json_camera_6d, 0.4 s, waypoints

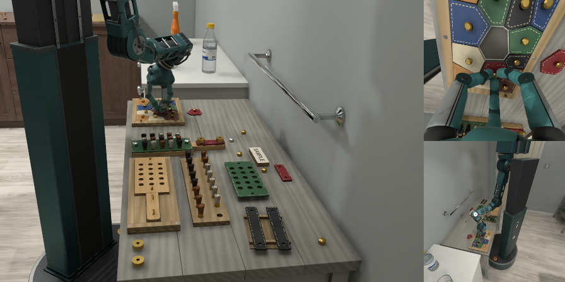R -184 -122 1477, -4 90 43, 99 9 -10, 7, tips 0 -11 152, 12 7 152, -10 6 152. Base. Camera 576, 5 -90 -43
{"arm": {"position": [-0.184, -0.122, 1.477], "rotation": [0.128, -0.424, 0.897, 0.991, 0.093, -0.097], "gripper": 0.007, "thumb": [0.000, -0.011, 0.152], "index": [0.012, 0.007, 0.152], "middle": [-0.010, 0.006, 0.152]}, "base": [0.000, 0.000, 0.000]}

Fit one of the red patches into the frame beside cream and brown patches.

{"arm": {"position": [-0.186, -0.114, 1.479], "rotation": [0.129, -0.428, 0.894, 0.991, 0.091, -0.099], "gripper": 0.000, "thumb": [0.000, -0.005, 0.149], "index": [0.004, 0.001, 0.148], "middle": [-0.003, 0.003, 0.148]}, "base": [0.001, 0.000, -0.001]}
